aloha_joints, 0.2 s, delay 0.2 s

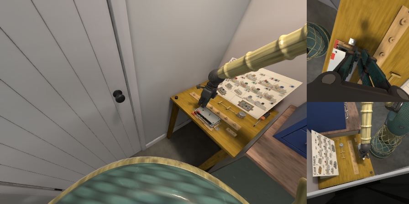R joints 139 24 16 112 -48 -39 -12, 696 -250 871, 2 0 -100, 75 -66 1, 15. Torso joints 564. Camera 130 13 1414, 69 12 -72, 17 -98 0
[2.433, 0.412, 0.271, 1.953, -0.829, -0.680, -0.205, 0.13, 0.564]

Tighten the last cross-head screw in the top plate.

[2.390, 0.546, 0.395, 1.973, -1.010, -0.789, -0.803, 0.08, 0.564]
